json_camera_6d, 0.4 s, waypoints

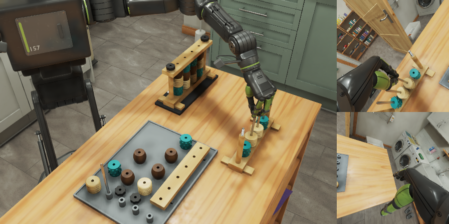R -428 52 857, 2 75 66, 34 62 -71, 96, tips 15 -12 123, 21 106 124, 4 106 125, -13 107 122, -28 104 102. L 274 0 1159, 5 77 64, -53 -52 67, 0, tips 15 -39 124, 25 -51 126, 7 -53 126, -10 -40 62, -21 -40 56. Base. Camera 938, -2 -75 -66
{"right": {"position": [-0.428, 0.052, 0.857], "rotation": [0.940, -0.238, 0.244, 0.341, 0.618, -0.709], "gripper": 0.096, "thumb": [0.015, -0.012, 0.123], "index": [0.021, 0.106, 0.124], "middle": [0.004, 0.106, 0.125], "ring": [-0.013, 0.107, 0.122], "little": [-0.028, 0.104, 0.102]}, "left": {"position": [0.274, 0.000, 1.159], "rotation": [-0.849, 0.373, -0.375, -0.526, -0.524, 0.670], "gripper": 0.000, "thumb": [0.015, -0.039, 0.124], "index": [0.025, -0.051, 0.126], "middle": [0.007, -0.053, 0.126], "ring": [-0.010, -0.040, 0.062], "little": [-0.021, -0.040, 0.056]}, "base": [0.000, 0.000, 0.000]}

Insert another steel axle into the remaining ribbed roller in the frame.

{"right": {"position": [-0.427, 0.052, 0.857], "rotation": [0.940, -0.238, 0.244, 0.341, 0.618, -0.708], "gripper": 0.096, "thumb": [0.015, -0.012, 0.123], "index": [0.021, 0.106, 0.124], "middle": [0.004, 0.106, 0.125], "ring": [-0.013, 0.107, 0.122], "little": [-0.028, 0.104, 0.102]}, "left": {"position": [0.274, 0.018, 1.174], "rotation": [-0.849, 0.375, -0.372, -0.525, -0.523, 0.672], "gripper": 0.000, "thumb": [0.015, -0.043, 0.123], "index": [0.024, -0.049, 0.125], "middle": [0.006, -0.051, 0.125], "ring": [-0.010, -0.040, 0.062], "little": [-0.021, -0.039, 0.057]}, "base": [0.000, 0.000, 0.000]}
